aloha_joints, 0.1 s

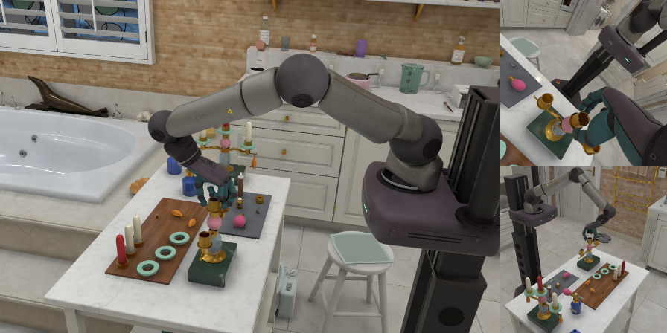R joints -31 63 -44 69 -151 -98 -23, 524 46 1032, 0 0 -100, -99 -17 0, 36, tips 16 21 124, 23 72 126, 6 72 125, -10 41 66, -21 39 60. Torso joints 821. Base. Camera 311 981 1602, 12 -89 -44, -99 -15 4
[-0.543, 1.103, -0.768, 1.207, -2.642, -1.710, -0.393, 0.37, 0.016, 0.021, 0.124, 0.023, 0.072, 0.126, 0.006, 0.072, 0.125, -0.010, 0.041, 0.066, -0.021, 0.039, 0.060, 0.821, 0.000, 0.000, 0.000]

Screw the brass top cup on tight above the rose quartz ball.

[-0.507, 1.079, -0.693, 1.206, -2.693, -1.691, -0.354, 0.30, 0.015, 0.026, 0.124, 0.023, 0.067, 0.126, 0.006, 0.068, 0.125, -0.010, 0.041, 0.066, -0.021, 0.039, 0.060, 0.822, 0.000, 0.000, 0.000]
